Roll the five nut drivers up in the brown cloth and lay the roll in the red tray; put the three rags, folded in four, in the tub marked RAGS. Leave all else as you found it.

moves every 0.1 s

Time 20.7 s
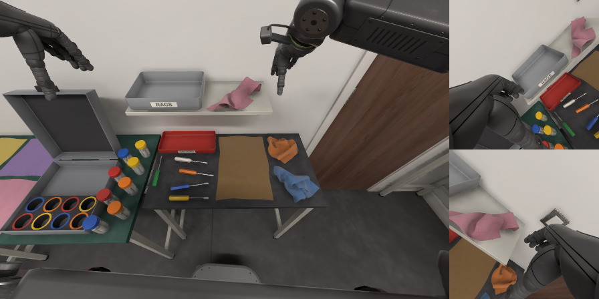C551 R537556361500600500506500600081t513490603i518589604m503590605r489590602l476588586e599523296 L433536327500600500494500400080t513510603i518411604m503410605r489410602l476412586e385509246

R501499499 L501499498
B504500500
B515500500
B527500500
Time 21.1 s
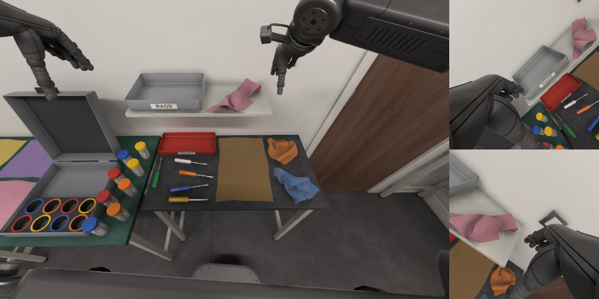C551 R538555362500600500505500600081t513490603i518589604m503590605r489590602l476588586e599524297 L433536328500600501494501400080t513510603i518411604m503410605r489410602l476412586e386509247

R501503505 L501502506 B535500500
B535500499
B528500499
B515500500
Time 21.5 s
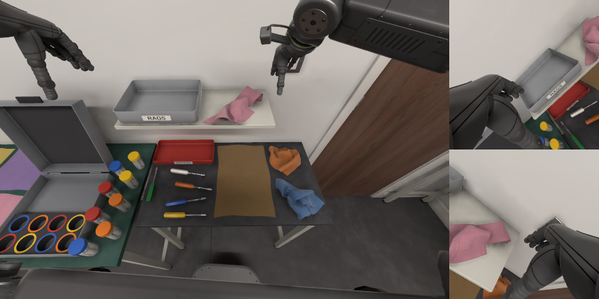C552 R537557361500600499506501600081t513490603i518589604m503590605r489590602l476588586e599523292 L433537327500600499494499400080t513510603i518411604m503410605r489410602l476412586e385508242

hold
hold
hold
hold
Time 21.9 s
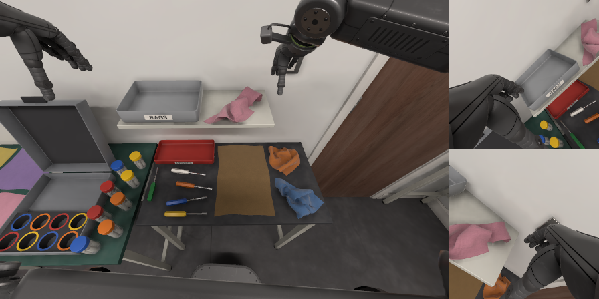C551 R538555361500600501506499600081t513490603i518589604m503590605r489590602l476588586e600523298 L433536327500600501494501400080t513510603i518411604m503410605r489410602l476412586e385509248

hold
hold
hold
hold
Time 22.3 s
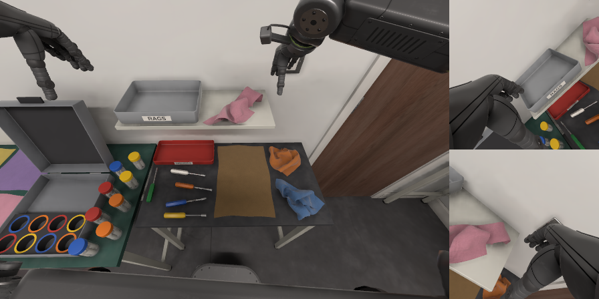C551 R537556361500600499506501600081t513490603i518589604m503590605r489590602l476588586e599523295 L433536327500600499494499400080t513510603i518411604m503410605r489410602l476412586e385508245

hold
hold
hold
R512503486500498501500e515494485 L505523501t500499500i500501500m500501500r500501500l500501500
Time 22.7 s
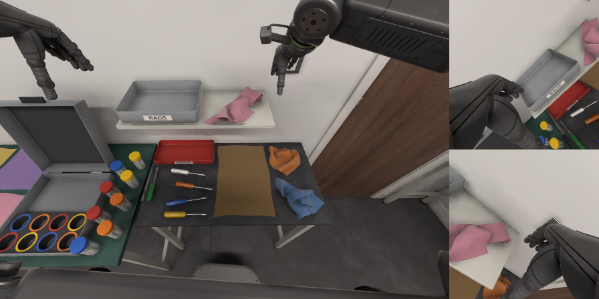C551 R538556361500600500505500600081t513490603i518589604m503590605r489590602l476588586e599523296 L433537327500600500494500400080t513510603i518411604m503410605r489410602l476412586e386508246

R524505469500496502500e530488467 L508545500500501500500t500495502i500503501m500502500r500504500l500503501
R532507456500495503500e538486455 L511559498t500481504i500510503m500506501l500502501
R533510453500495503500e537491452 L512561497t500496501i500504501m500503500r500502500
R532513455499494503500e535503455 L512561500500501500500t500499500i500501500m500499500r500502500l500502501
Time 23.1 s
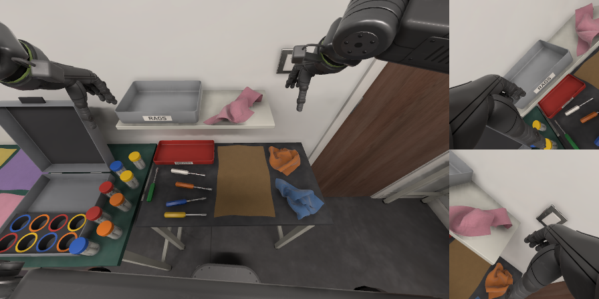C551 R548559347497600501499499600081t513490603i518589604m503590605r489590602l476588586e611519282 L437557328500600500494500400070t513500606i518419607m503415606r490414602l476414587e382514249

R531516460499494503500e534516458 L511561503t500496500i500503500m500501500r500504500l500503502
R529518464499494503500e532524461 L510561505500502500500t500502499i500498499m500504500l500501501
R528520466499494503500 L510560506t500500499m500504500r500504500l500503502
R526520467499494503500 L510558505i500495498m500504500r500503500
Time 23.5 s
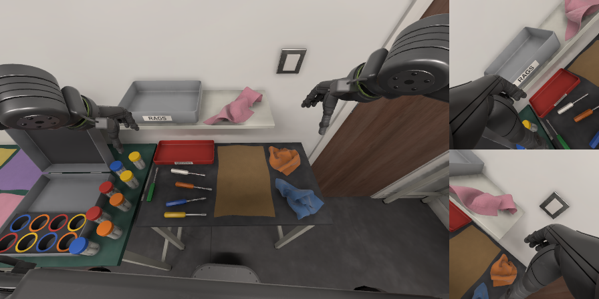C551 R558566334493600500492499600081t513490603i518589604m503590605r489590602l476588586e623527267 L440580330500600499492499400069t513501605i517421607m503417606r490418602l476417589e382516257

R525521469499494503500t500502501i500498501m500498500r500498500l500499501 L509557505501501500500t500498499i500496498m500504500r500504500l500504502
R523523472499495503500t500506502i500497501 L509556506i500496498m500504500
R522526474498494503500t500502501i500498501 L509555507501501499500t500497500i500499498m500504500r500504500l500503501
R521528476498494503500t500506501i500496501m500496500r500498500l500498501 L508554508t500493501i500496499m500501500r500501500l500501500
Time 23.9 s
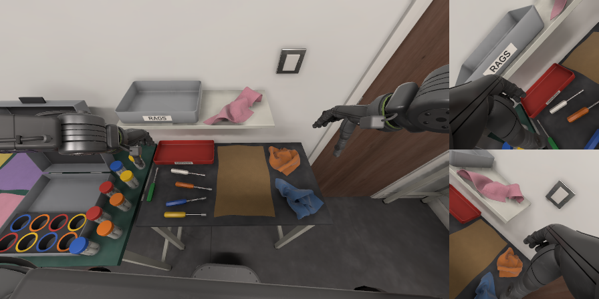C551 R566575325489599499485500599081t513493604i518587605m503588605r490588602l476587586e630539253 L444600332500600499491499400064t513498604i517420607m503422606r490423602l476422590e384521271

R521531477498494504500t500502500i500498500m500497500r500498500l500499501 L508553509501502500500t501481500i500504501m500504500r500501500l500501500
R520534478499494504500t500504501m500499500r500496500l500497501 L508552510t500498500i500499499r500502500l500502501
R519537478499494504500t500512502i500497501m500497501r500495500l500497502 L508551512501502500500t500502500i500506499m500505500r500504500l501503501
R519539479499494503500t500501500i500501499m500496500l500498501 L508551515t499507499e523520542
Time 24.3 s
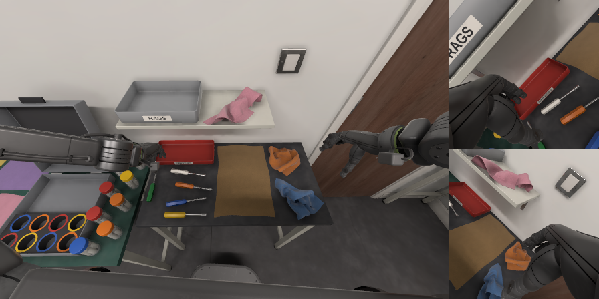C551 R573587317484599496477500597068t513501606i517580607m503584606r490583602l477582589e632550239 L447619336500600500488499401055t513493605i517424607m503426606r490425602l477424591e388529285

R518542480498494503500t500500499i500502499m500495500r500496500l500498501 L507550518t500501500m500503500r500504500l500504501e529515543
R517545482498494504500i500503498 L508548521501501500500t500501500i500502499m500501500l500502500e535512544
R516548484499495504500t500501499i500500498m500496500r500497500l500497501 L508547524501502500500t500489499i500501500m500505499r500503500l500503500e557501552
R515550486499495504500t500503500i500503499m500499500 L506537520t500499500m500502500e564491548
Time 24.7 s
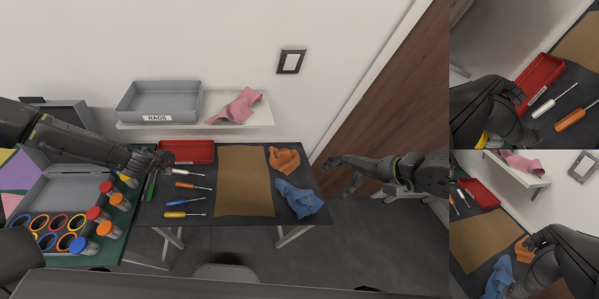C551 R579604311480598493470500595067t513500605i517579607m503579605r490579602l477580590e631557227 L450636344500600500487500401048t513489605i517426606m504430605r490429602l477428591e401533301

R514548487499495503500t500518501i500496501m500495500r500498500 L503520513t500499500i500504500m500502500l500501500e548490531
R510533491499496502500t500501500i500502499m500499500e500497495 Li500503500
R504516494t500497499i500499499 L499500501500500500500i500503500
Ri500502498 Lt501489499i500503500m500503500
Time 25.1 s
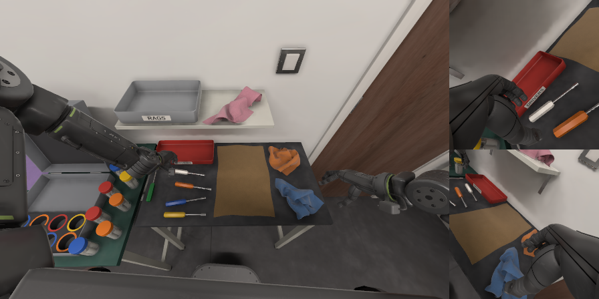C551 R582615308478597491466500594061t513504605i517578607m503578605r490578602l476579590e630558223 L450639346500600500486500401048t513491605i517429606m504430605r490429602l477428592e412530309

Rt500499500i500500499m500499500 Lt500501500i500501500m499500500
Rt501517500i500501500m500495500 Lt500502500m500499500
Rt500499500i500508498m500500499
Ri501504498m500502500
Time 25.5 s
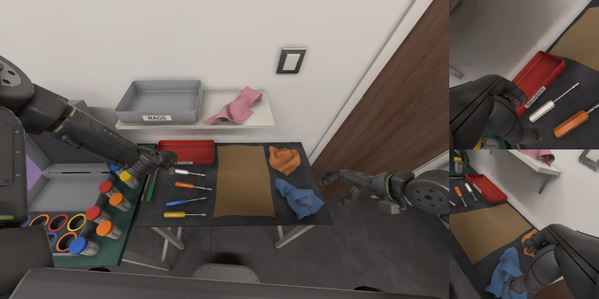C551 R582615308478597491466501594057t513508605i517580607m503576605r490578602l476579590e630557224 L450639346500600499486499401047t513490605i517430606m503430605r490429602l477428592e413530309

R499498498i501502498m500503500 L500499498
hold
hold
Ri500499499
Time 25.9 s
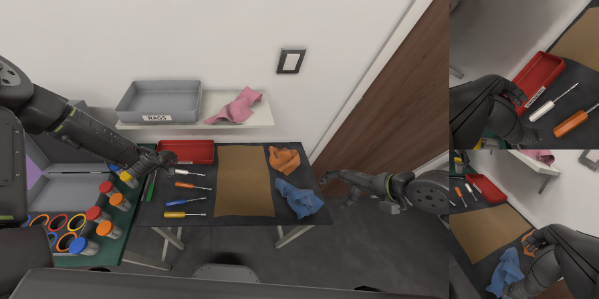C551 R582615308478597491466501594064t512501604i518579605m503578605r490578602l476579590e630557223 L450639346500600500486500401048t513491605i517430606m503430605r490429602l477428592e413530309

hold
hold
L488496479e473503484
L477492460e454505469
L470490448e448502460
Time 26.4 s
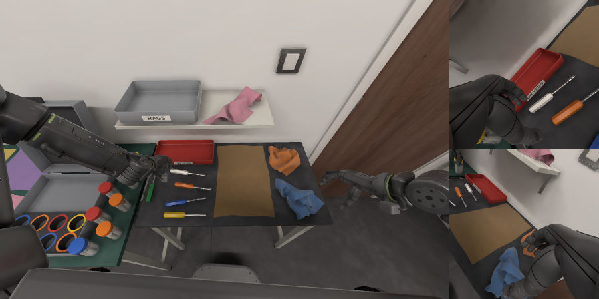C551 R582615308478597491466501594064t513501604i518578605m503578605r490578602l476579590e630557223 L445638337500600500486500401048t513491605i517430606m503430605r490429602l477428592e405531303

L470491448501501500500r500501500e456499460
L473492452i500501500m500501500
L476494456i500499500m500501500l500501500
L479495461t500495500i500502500
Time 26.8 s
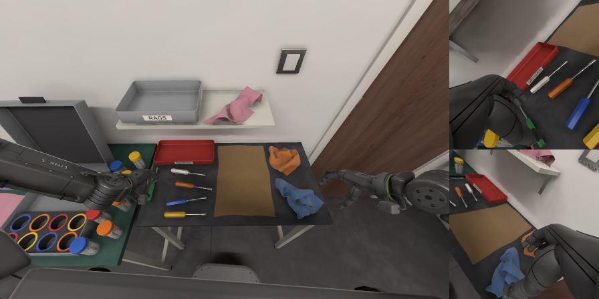C551 R582615308478597491466501594064t513501604i518578605m503578605r490578602l476579590e630557224 L436635321500600501485501401047t513491605i517430606m504431605r490430602l477429592e390531289

L480496464t500499500i500501500e479496466
L482497469t500496500i500502500m500502500e485493473
L485497473499501500500t500501500m500501500r500501500
L488498478
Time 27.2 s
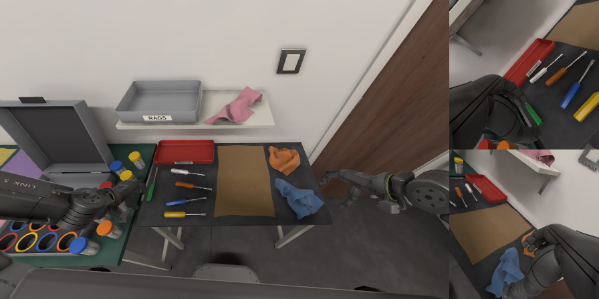C551 R582615308478597491466501594064t513501604i518578605m503578605r490578602l476579590e631557224 L430634312500600501485501401043t513488605i517432606m504432605r490430602l477429592e384529278

L490499483
L494499489e491505480
L497499494e486512473
Le485517470
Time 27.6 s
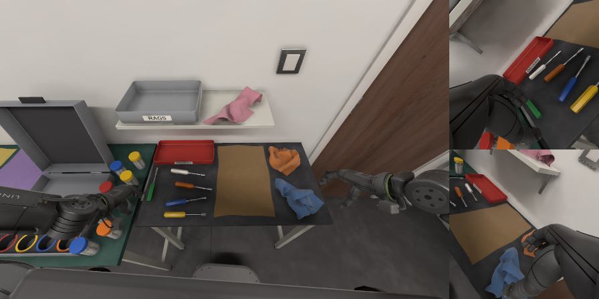C551 R582615308478597491466501594064t513501604i518578605m503578605r490578602l476579590e630557224 L428634307500600500484500401044t513489605i517432606m504432605r490431602l477429592e380530270

Le487519471
Le489519473
Le491518476
L500500498
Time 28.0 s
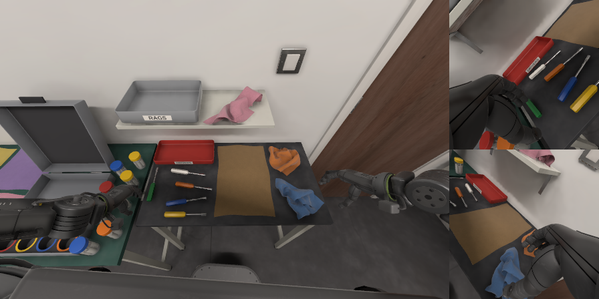C551 R582615308478597491466501594064t513501604i518578605m503578605r490578602l476579590e631557224 L428634307500600500484500401044t513489605i517432606m504432605r490431602l477429592e376537260

L499500498
L500500500
L503501504
L508503511
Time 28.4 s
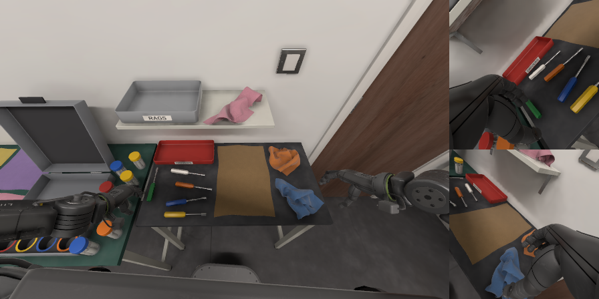C551 R582615308478597491466501594064t513501604i518578605m503578605r490578602l476579590e631557224 L428634308500600500484500401044t513489605i517432606m504432605r490431602l477429592e375539259

L511505517501500500500
L514506523
L515508527e501579473
L517509531
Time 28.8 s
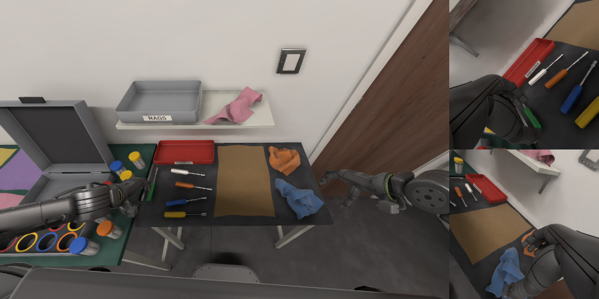C551 R582615308478597491466501594064t513501604i518578605m503578605r490578602l476579590e631557224 L433637317500600500485500401044t513489605i517432606m504432605r490431602l477429592e374558253

L521511534
L524512538
L525513540
L524514542
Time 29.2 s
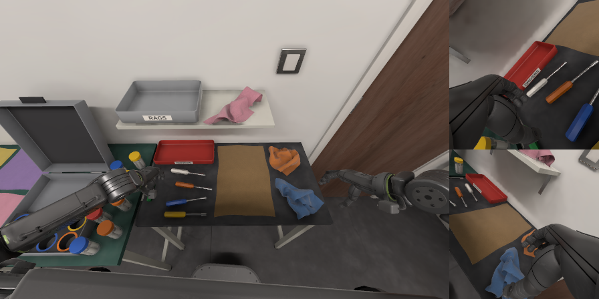C551 R582615308478597491466501594064t513501604i518578605m503578605r490578602l476579590e631557224 L441641331500600500484500401044t513489605i517432606m504432605r490431602l477429592e383586253

L523515541
L521516540
L519517539
L515517537501500500500
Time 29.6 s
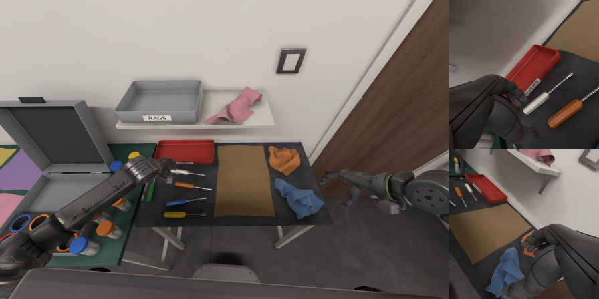C551 R582615308478597491466501594064t513501604i518578605m503578605r490578602l476579590e630557224 L448648345500600500484500401044t513489605i517432606m504432605r490431602l477429592e394600263

L512518534
L508519530
L504520526
L501524523
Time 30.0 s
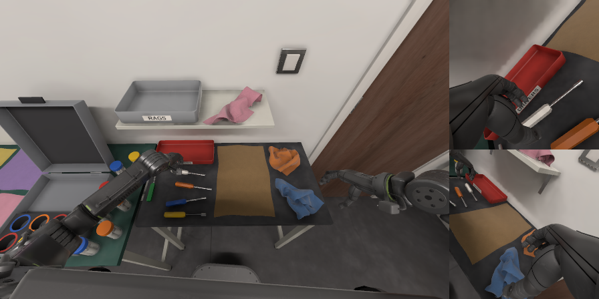C551 R582615308478597491466501594064t513501604i518578605m503578605r490578602l476579590e630557224 L451654355500600499484499401044t513489605i517432606m504432605r490431602l477429592e403605271

L499526520
L498521513
L498511507
hold
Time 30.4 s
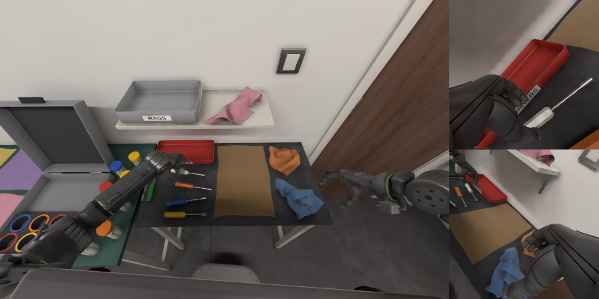C551 R582615308478597491466501594064t513501604i518578605m503578605r490578602l476579590e630557224 L451661360500600500484500401044t513489605i517432606m504432605r490431602l477429592e408607274

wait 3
L499500499
L498500499
hold
hold
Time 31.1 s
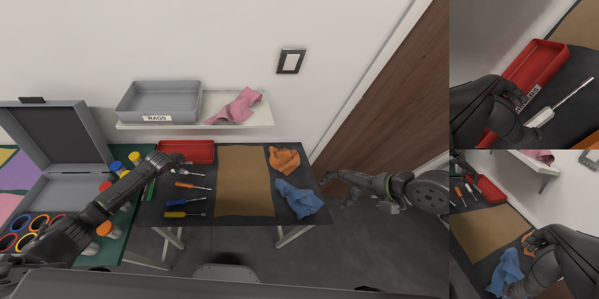C551 R582615308478597491466501594064t513501604i518578605m503578605r490578602l476579590e630557224 L451662361500600500484500401044t513489605i517432606m504432605r490431602l477429592e408607274

hold
L499508500t500499500i500501500m500502500r500502500l500502500
L500516501t500495500i500502500r500504500l500505500
L500520501t501482497i500509499m500505499r500504500
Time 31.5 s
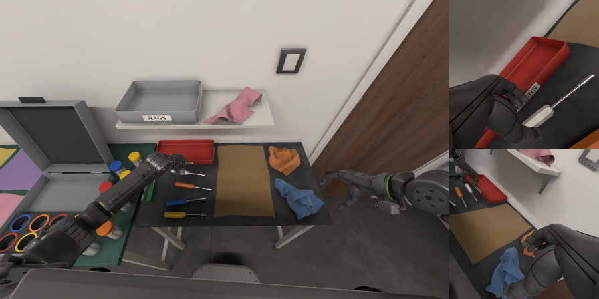C551 R582615308478597491466501594064t513501604i518578605m503578605r490578602l476579590e630557224 L451664361500600500484500401042t513488605i517433606m504433605r490433602l477431592e409608274

L499519501t500497500i501504500m500503500r500503500
L499516500t500494499i500505499m500504499
L500513499t499507501i500498500m500501500
L500508499
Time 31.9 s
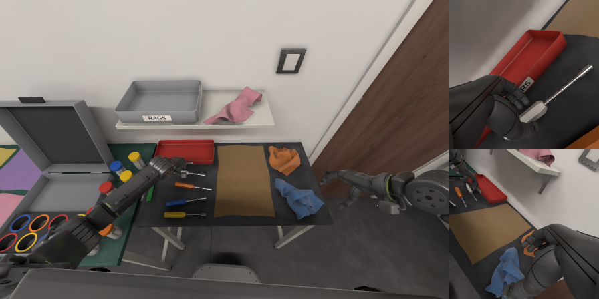C551 R582615308478597491466501594064t513501604i518578605m503578605r490578602l476579590e630557224 L451671361500600500484500401029t513480604i517439605m504437605r490436602l477434592e411609274

hold
Lt500502500m500499500
hold
Lm500499501
hold
Lt500497500i500502500m500502500r500503500l500503500
L499500499t500495500i500505500m500505500r500505500l500506500
